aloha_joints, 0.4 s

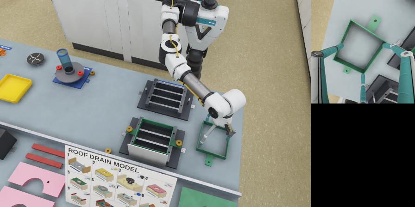R joints 101 -7 -90 42 -86 93 -37, 637 171 910, 0 0 -100, -6 -100 0, 141, tips 0 -77 200, 67 38 200, -67 38 200. Torso joints 268. Base. Camera 1179 -15 1861, -55 -11 -83, -27 96 5
[1.759, -0.129, -1.577, 0.735, -1.509, 1.621, -0.647, 0.81, 0.000, -0.077, 0.200, 0.067, 0.038, 0.200, -0.067, 0.038, 0.200, 0.268, 0.000, 0.000, 0.000]

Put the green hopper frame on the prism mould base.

[1.739, -0.125, -1.586, 0.746, -1.518, 1.600, -0.644, 0.81, 0.000, -0.077, 0.200, 0.067, 0.038, 0.200, -0.068, 0.038, 0.200, 0.268, 0.000, 0.000, 0.000]
